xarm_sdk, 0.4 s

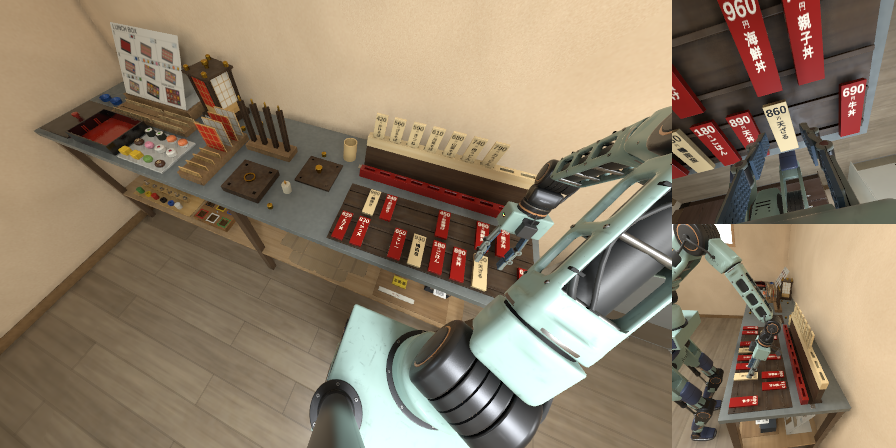R 419 -177 74, -35 0 -94, 0 -100 0, 55. Base. Camera -16 161 718, 49 20 -85, 38 -92 0
arm.set_servo_cartesian([419.0, -176.7, 74.2, -180.0, 20.4, 0.1])
arm.set_gripper_position(338)
base.move(0.0, 0.0, 0.0)

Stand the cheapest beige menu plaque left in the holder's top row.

arm.set_servo_cartesian([418.0, -173.7, 40.8, -179.9, 20.4, 0.6])
base.move(0.0, -0.1, 0.0)
